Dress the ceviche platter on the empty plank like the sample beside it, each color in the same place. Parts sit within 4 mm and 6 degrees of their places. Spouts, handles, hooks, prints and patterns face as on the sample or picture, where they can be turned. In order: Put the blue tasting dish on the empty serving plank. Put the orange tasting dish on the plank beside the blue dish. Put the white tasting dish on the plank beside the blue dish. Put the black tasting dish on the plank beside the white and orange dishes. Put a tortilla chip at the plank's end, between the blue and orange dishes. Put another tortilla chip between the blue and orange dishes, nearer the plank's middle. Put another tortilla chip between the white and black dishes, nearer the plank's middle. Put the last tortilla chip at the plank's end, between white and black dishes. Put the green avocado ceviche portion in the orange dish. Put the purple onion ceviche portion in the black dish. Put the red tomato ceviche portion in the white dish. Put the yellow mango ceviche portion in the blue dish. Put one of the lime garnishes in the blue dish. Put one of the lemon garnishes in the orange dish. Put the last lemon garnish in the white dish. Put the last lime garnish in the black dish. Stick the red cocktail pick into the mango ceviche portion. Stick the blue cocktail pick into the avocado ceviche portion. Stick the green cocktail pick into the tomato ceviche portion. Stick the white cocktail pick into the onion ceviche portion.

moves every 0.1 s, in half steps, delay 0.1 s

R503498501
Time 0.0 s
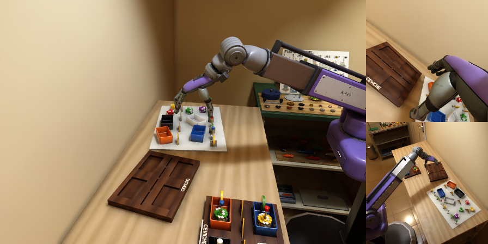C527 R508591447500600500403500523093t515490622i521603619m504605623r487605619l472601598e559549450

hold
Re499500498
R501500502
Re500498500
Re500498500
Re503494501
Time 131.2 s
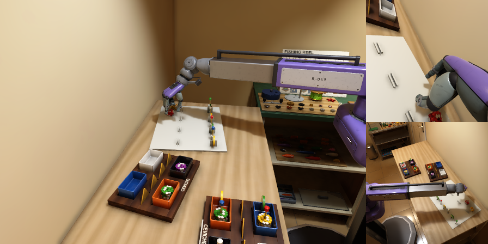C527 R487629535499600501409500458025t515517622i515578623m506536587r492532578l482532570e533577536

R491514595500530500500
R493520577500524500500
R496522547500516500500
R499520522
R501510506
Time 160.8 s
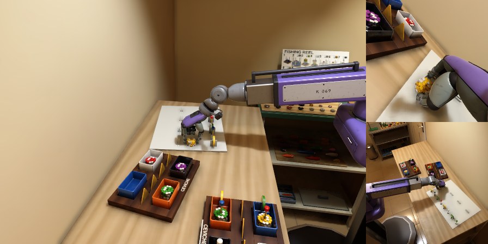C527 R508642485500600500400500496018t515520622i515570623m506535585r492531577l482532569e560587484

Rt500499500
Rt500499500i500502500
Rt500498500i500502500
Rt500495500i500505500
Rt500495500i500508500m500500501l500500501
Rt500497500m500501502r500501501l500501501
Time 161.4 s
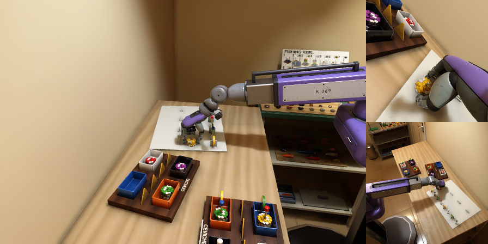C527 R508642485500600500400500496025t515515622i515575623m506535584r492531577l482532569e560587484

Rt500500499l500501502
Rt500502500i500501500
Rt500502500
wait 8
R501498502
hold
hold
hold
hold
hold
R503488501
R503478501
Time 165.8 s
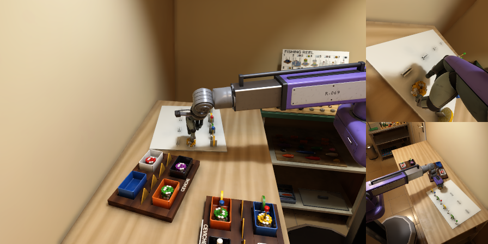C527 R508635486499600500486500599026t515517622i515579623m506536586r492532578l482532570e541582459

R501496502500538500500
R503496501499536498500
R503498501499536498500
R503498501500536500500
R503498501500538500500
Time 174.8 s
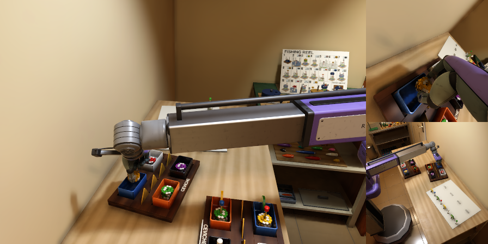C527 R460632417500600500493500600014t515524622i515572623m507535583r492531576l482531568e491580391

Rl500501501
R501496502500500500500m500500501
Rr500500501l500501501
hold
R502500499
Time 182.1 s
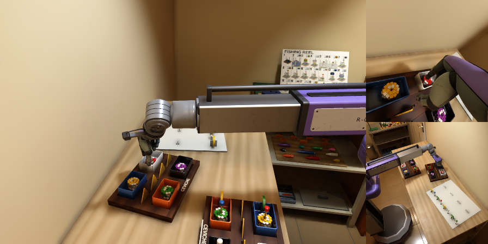C527 R470624430500600500461500592021t515519622i515575623m507536587r492531578l482533571e509572405

hold
R503498501500500500500
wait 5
Rt500497500i501504500m499502504
Rt500488501i503514499m498513519
Rt500478501i506523498m498534533
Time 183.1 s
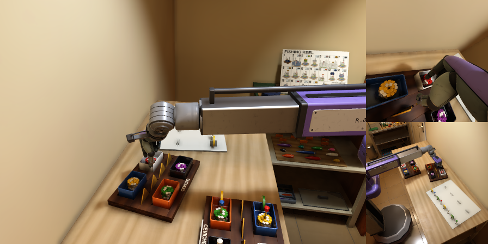C527 R471625430500600501459499591022t515519622i515576623m506537588r492531578l482533571e511574406

Rt501478500i507523496m500555531
Rt500481498i506516496m501549517
Rm502533503
Rm501518499
hold
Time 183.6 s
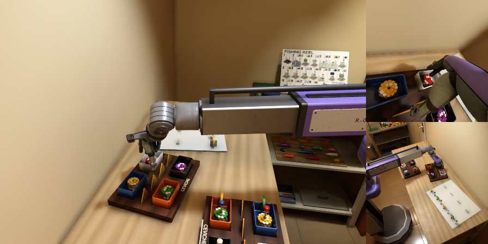C527 R471625430500600501459499591093t515492622i524603619m506595624r492531578l482533571e511574406

R503496503
R508494509500498500500
R514490518500496500500t500503501i500498501m500498500
R531488537500490500500t500507501i500495502m500495500
R546488556500484500500t500510500i500492502m500492500
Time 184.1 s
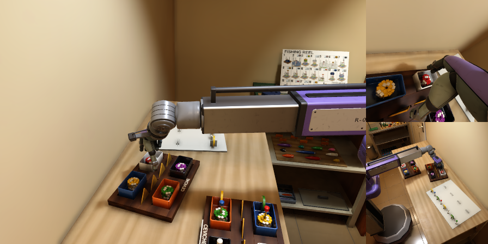C527 R472625432500600501458499591093t515490622i524604619m506604623r492531578l482533571e512573407

R560490574498476501500t500511500i500491503m500490500
R569494584500472500500t500510499i500490502m500489500
R574496590500468500500t500510500m500489500
R574496590500466500500t500510500i500492501m500489500
R574496590500466500500t500509500i500492501m500489500
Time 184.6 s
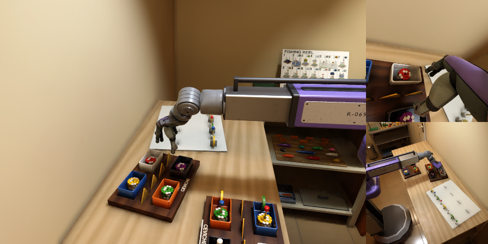C527 R486623450500600500439500579070t515505622i524590622m506590623r492531578l482533571e531572426

R574498590500466500500i500490500m500488500
R572498591500464500500t500505500i500489500m500488500
R572498591500462500500t500505500i500491500m500489500
R571498589502464499500t500506500i500491500m500489500
R573498588502464499500t500507500i500490500m500494500
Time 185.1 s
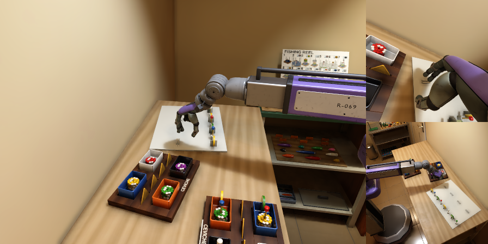C527 R505623474500600500417500556043t515516622i524576623m506572623r492531578l482533571e553571451

R574498590500464500500t500507500m500494500
R574500590499466498500t500508500i500494500
R572502591501468497500t500509500i500495500
R569506586502468499500t500505500
R560518574500474500500t500505500
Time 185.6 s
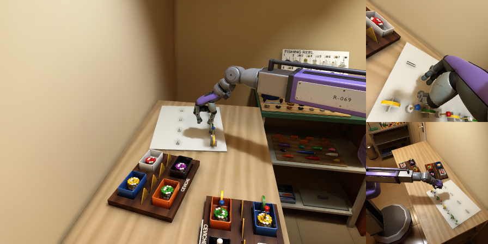C527 R523623497500600500404500528022t515527622i524565623m506563623r492531578l482533571e570572477

R547528558500480500500t500503499i500497500m500498499r500500499l501500500
R528530536502488499500t501508497i499495499m500496498r500499496l501499497
R513524514502494499500t500502500i500501500m501500500r500500499l501500500
R503514503i500502501l500500501
hold
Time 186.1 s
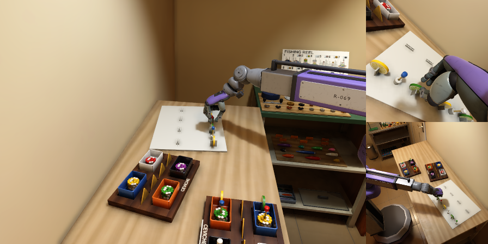C527 R533629510500600501401500513010t516535621i523560622m506560622r492531577l482532569e578577491

Rm500501500
hold
R502498499
hold
hold
R501498497
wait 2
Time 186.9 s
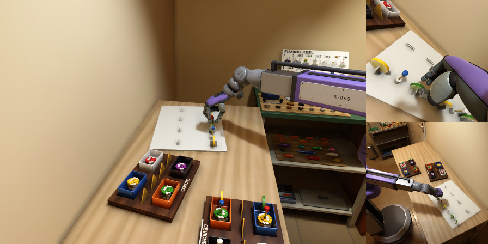C527 R534630510500600501401500513015t515533622i524563623m507562623r492531578l482532570e578577491

hold
R498506501498492501500
R497514499498484501500
R498520501
R500518500
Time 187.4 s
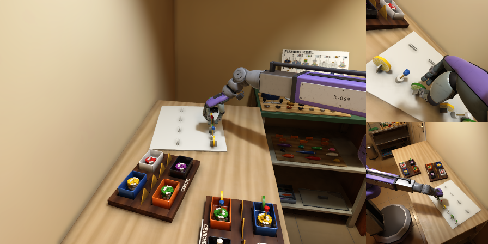C527 R533632510500600500400500506015t515533622i524563623m507562623r492531578l482532570e578579493

R502512499
R502508499
hold
hold
Rt500502500i500497499m500499500
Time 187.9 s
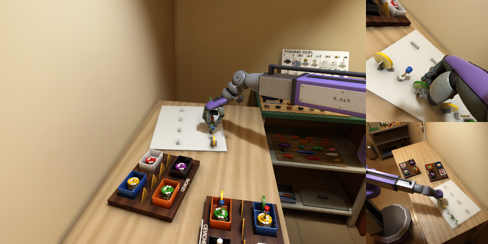C527 R533635510500600500400500506015t515533622i524563623m507562623r492531578l482532570e578581493

Rt500505500i500494499m500495500
Rt500505500i500496499
Rt500505500i500499500m500495500
Rt500505500i500499500m500495500
Rt500505500i500496499m500495500
Rt499499500m499500500
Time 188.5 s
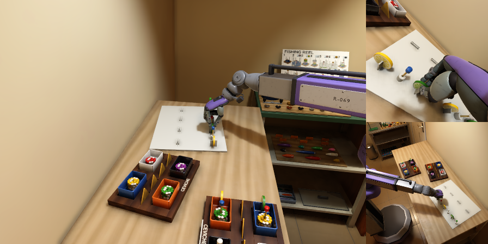C527 R533635510500600500400500506004t516539623i524558622m507556623r492531578l482532570e578581493

Rt500504498i500499500m499498499
Rt501510496i499498500m499496498r500500498l501500499
Rt502515494i499497499m500493497r500499496l502499496
Ri499495499
Ri499494498m500493497r500499496l502499496
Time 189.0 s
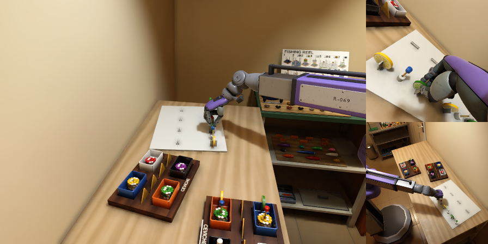C527 R533635510500600500400500506002t516540622i524558622m507556623r492530575l483531567e578581493

Rt501512495r500499496l501499496
Rr500499496l501499496
Rr500499496l501499496
Rr500499496l501500496
R500494500r500499496
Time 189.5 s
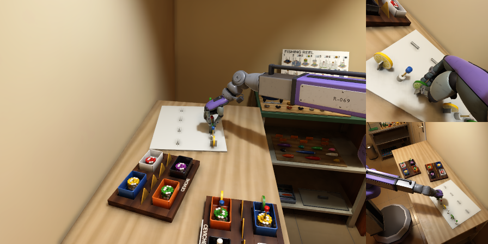C527 R533635510500600500400500506001t516540622i524557622m507556623r492529570l484530561e578581493

R502484499r500499496
R502472499r500499496l500501498
R502462499
R498452494
R492442486m499492496r499501498l500500499
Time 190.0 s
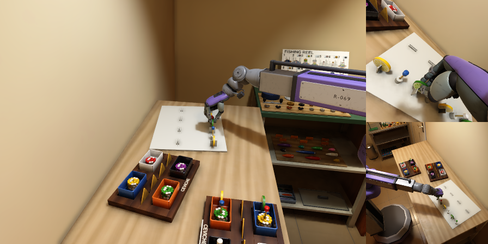C527 R533629510500600500400500506001t516540622i524557622m507556623r492528566l483531557e578577493

R476444465
R455458436499502498500
R440478417499504498500m499493497r500501498
R432488407500506500500
R432496407
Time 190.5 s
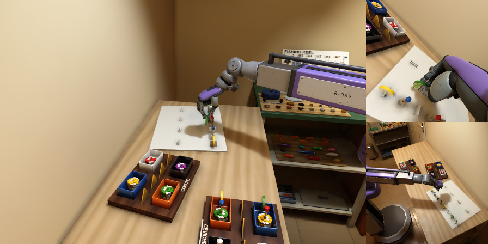C527 R523618496501600500400501508001t516540622i524557622m506555623r492529564l483531556e571568483

R432498407499504503500
R434500407499506503500
R434500407500506500500
R434498407500506500500
R433498409498506501500
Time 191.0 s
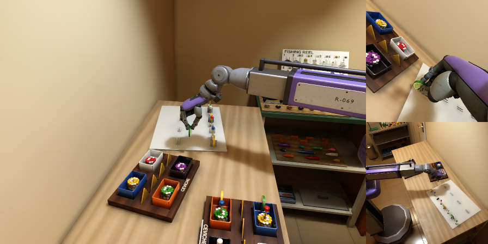C527 R505618472501600500401501513001t516540622i524557622m506555623r492529564l483531556e556568462

R435498408499506503500
R435500408501506502500
R435498408
R435498408498504501500
R435498408498506501500
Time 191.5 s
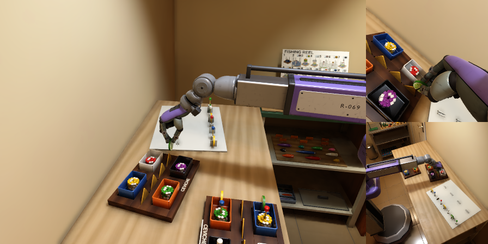C527 R487618448501600500402501517001t516540622i524557622m506555623r492529564l483531556e541568441

R435498408498506501500
R435498408501506502500
R435500408501506502500
R435502408498504501500
R435506410498504501500
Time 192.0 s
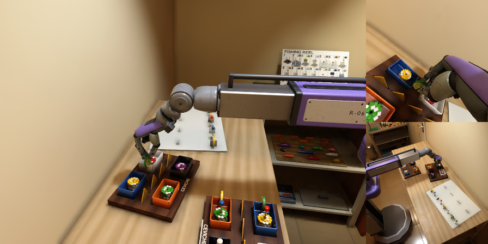C527 R469619423501600500403500523001t516540622i524557622m506555623r492529564l483531556e524568420

R438510416498504501500t500511496
R448516429
R463518449501502502500
R481520471501502502500
R496516491
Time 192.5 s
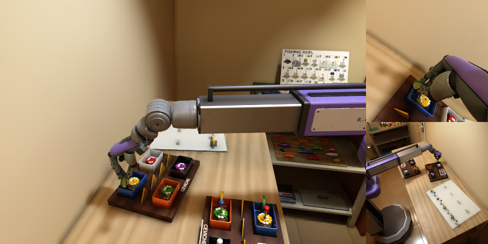C527 R456623405501600500403500526002t515540622i524557622m506555623r492529564l483531556e509571402

hold
hold
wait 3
R502496504
hold
hold
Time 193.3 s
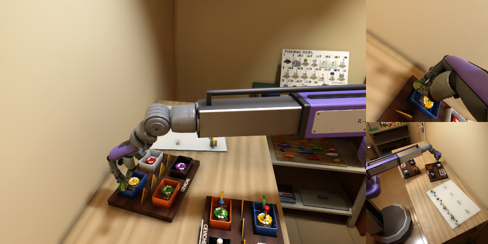C527 R455625405500600500403500526002t515540622i524557622m506555623r492529564l483531556e508573401

hold
R505498502503500501500
R507502501505500502500
R507514501
R504528500
R503532503
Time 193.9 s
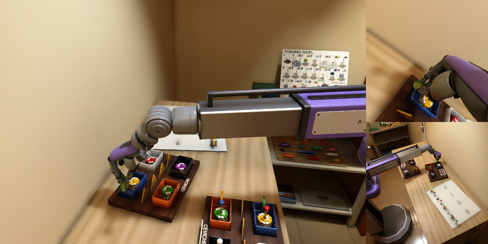C527 R456626405499600502403499526002t515540622i524557622m506555623r492529564l483531556e509575400

R501530502
R501520502
hold
R503498503
R503496503t501509496i499496499m500494497
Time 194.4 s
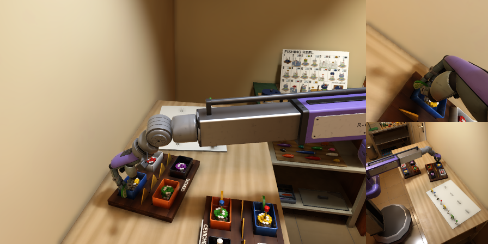C527 R456632405499600502403499526001t515540622i524557621m506555623r492529564l483531556e509580400

Rt500503499i500499500m500498499
R503496501t500499500i500501500m500501500r500500501
Rr500501500
Rt500499500i500502500m500501500r500500499
Rt500499500i501503501r500500499
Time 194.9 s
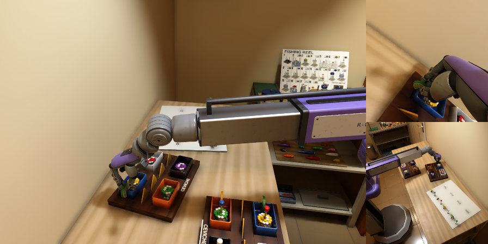C527 R456632405499600502403499526004t515538622i524558622m506557623r492529565l483531556e509579400

Rt500497500i500503500m500503500
Rt500497500
Rt500496500m500504500r500500503l500500502
Rt500497500i500503501m500504500r500499505l500500508
Rr499501510l500500506
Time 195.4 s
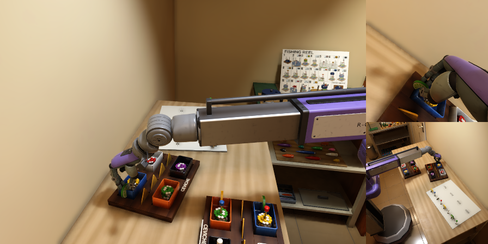C527 R456632405499600502403499526011t515535622i524561622m506560623r492529565l483531557e509579401

Rl500501509
Rr499502506
Ri500499500r500502504l500502507
Rl500501504
hold
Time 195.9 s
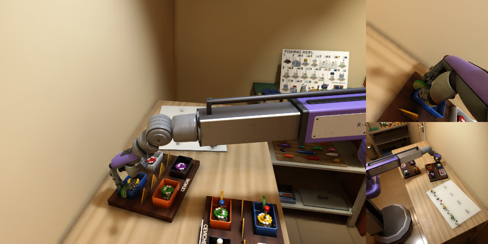C527 R456632405499600502403499526016t515533622i524564623m506563623r491531576l483531567e509579400

Rl500501502
hold
R503492501
R503482503l500500501
R511472515
R523466538
R538468562500498500500
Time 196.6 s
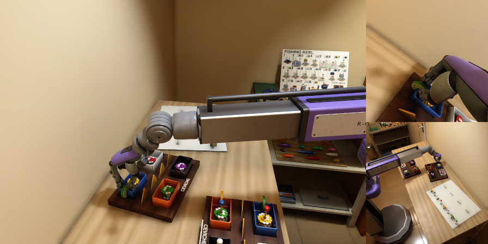C527 R456629406499600502403499526015t515533622i524563623m506563623r492532578l482532570e510577401

R551476583500496500500
R557484593500496500500
R560490598500496500500
R560494598500496500500
R560496598500496500500
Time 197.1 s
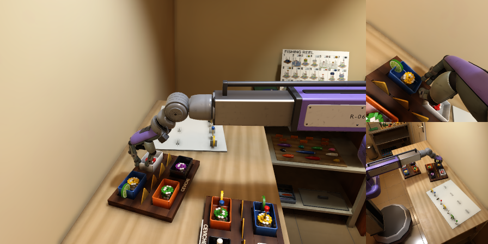C527 R468624426499600502403499523015t515533622i524563623m506563623r492532578l482532570e522573419

R560498598500494500500
R560498598500494500500
R559498597499496498500
R562498598499496498500
R560498598500494500500
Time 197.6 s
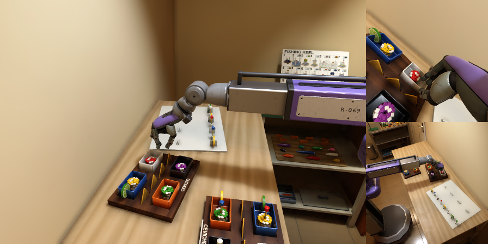C527 R485623454499600501402499518015t515533622i524563623m506563623r492532578l482532570e539572446

R559498597500494500500
R560498598500494500500
R560498598
R560498598499496498500
R559498597499494498500
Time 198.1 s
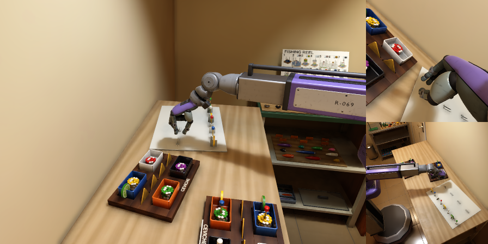C527 R499623477499600501401499514015t515533622i524563623m506563623r492532578l482532570e549572464

R559498597500494500500
R559498597502496499500
R559498597502496499500
R559498597499494498500
R559498597
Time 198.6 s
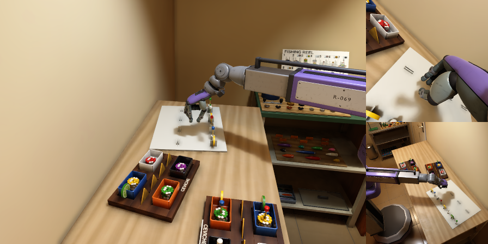C527 R514623502499600501400499509015t515533622i524563623m506563623r492532578l482532570e561572486

R559498597500496500500
R558500595500496500500
R559500597500496500500
R553508588502496499500
R543518571
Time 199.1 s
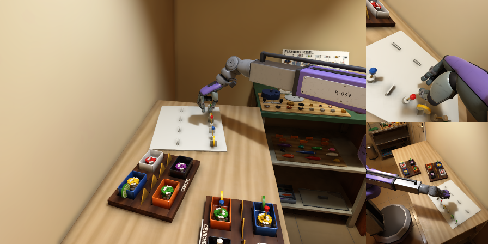C527 R529623527499600500400499505015t515533622i524563623m506563623r492532578l482532570e573572510

R528526545501498497500
R514526518
R503518503500500500500
R501508497
hold
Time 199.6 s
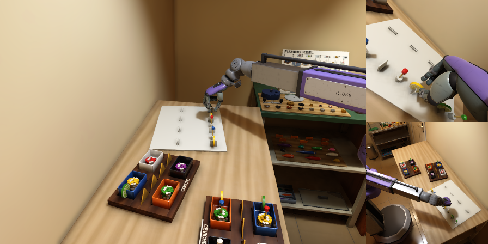C527 R535629538500600500400500503015t515533622i524563623m506563623r492532578l482532570e578578520

hold
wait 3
R498500496
hold
hold
hold
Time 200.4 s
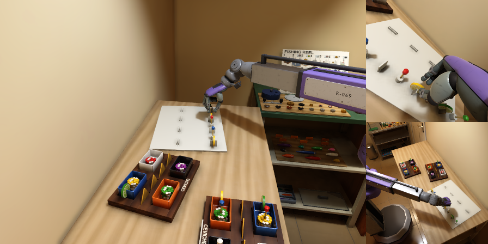C527 R535630537500600500400500503015t515533622i524563623m506563623r492532578l482532570e577578519

R500506500500502500500
R499514498500504500500
R499516498
R499516498
R500514500
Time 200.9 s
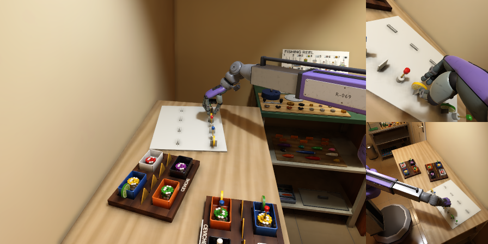C527 R535633537500600500400500505015t515533622i524563623m506563623r492532578l482532570e577580519

R502510499
hold
hold
Rt500502500i500497500m500497500
Rt500506500i500494499m500494500
hold
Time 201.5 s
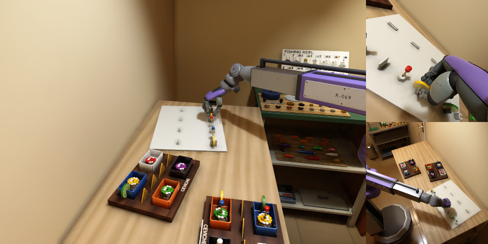C527 R535635537500600500400500505014t515533622i524562623m506562623r492532578l482532570e577582519

Rt500505500i500495499m500494500
Rt500505500i500495499m500494500
Rt500500499i499495498m500496499
Rt500506497i499498499
Rt501511495i499497499m499497497r500499496l501500497
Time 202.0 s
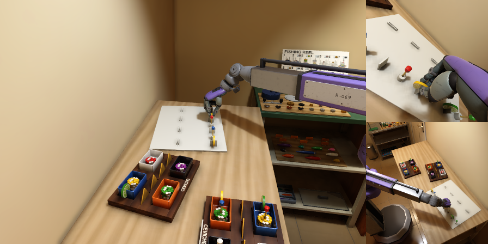C527 R535634537500600500400500505003t515537623i524555621m507555624r492532578l482532570e577582519

Rt502516494i499497499m499496497l502499496
Rt502513495i499495499m499495497r500499496
Rm500494497r500499496l502499496
Rt501511496i498493498r500499496l501499496
Rr500499496l501499496
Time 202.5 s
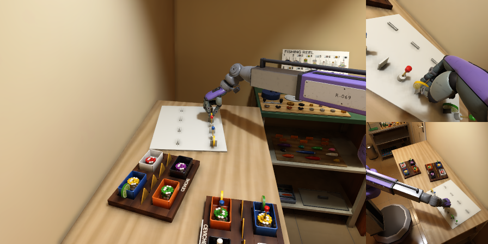C527 R535635537500600500400500505002t515540622i524556622m506556623r492531574l483531566e577582519

Ri499495498r500499496l501499496
R500492500r500499496l501500497
R502482499r500499496l501500497
R502472499r500499496
R502462499r500499496l500501498
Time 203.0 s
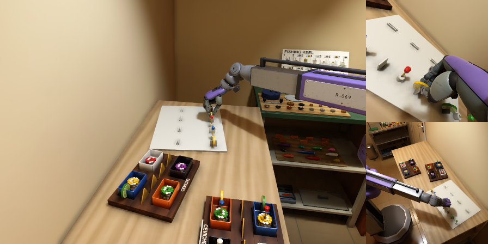C527 R534633537500600500400500505002t515539622i524556621m507556623r492529569l484530560e577580519

R499450494
R497438488
R490436467500502500500r499500497l500500499
R480436439500504500500
R471450412500506500500
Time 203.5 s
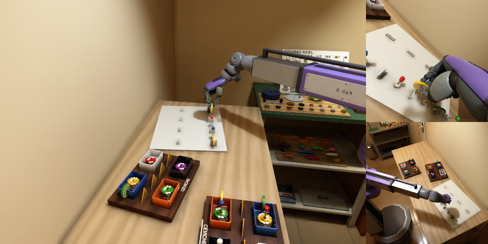C527 R534620534500600500400500506002t515539622i524556621m507556623r492528565l483531557e576569516

R465470398500506500500
R462488390500506500500
R461496388500506500500
R461498388500506500500
R462498390498506501500
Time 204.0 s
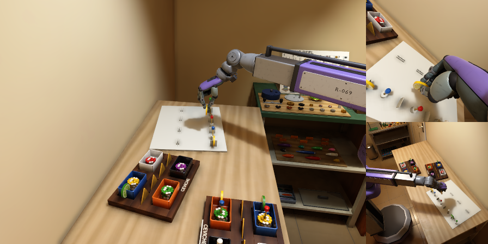C527 R524613509500600501401500511002t515539622i524556621m507556623r492528564l483531556e570564491

R462500390498506501500
R462500390498506501500
R463500389500506500500
R464498391500506500500
R462498392498506501500
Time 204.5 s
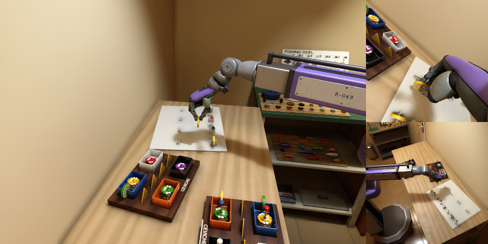C527 R513613477500600501402500518002t515539622i524556621m507556623r492528564l483531556e562564460

R462498390498506501500
R462500390498506501500
R462498390500506500500
R462498392500506500500
R462498390499506503500
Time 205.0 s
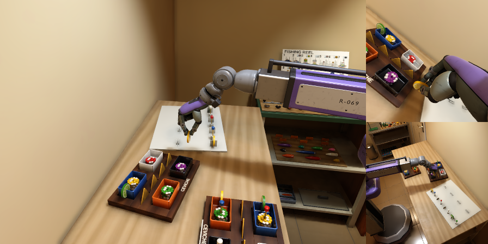C527 R504613452501600500403501523002t515539622i524556621m507556623r492528564l483531556e555564440

R462500392499506503500
R464500391498506501500
R462500392498506501500
R462502392500506500500
R463508394500506500500
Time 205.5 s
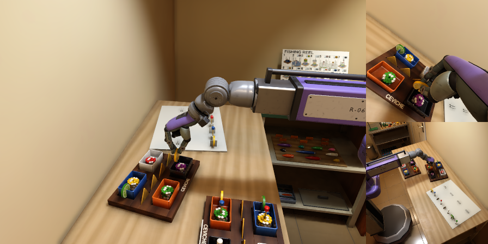C527 R494614423500600500404500528002t515539622i524556621m507556623r492528564l483531556e546564416

R465516393498504501500
R468526405498504501500
R473538422
R482540449500502500500
R492534477
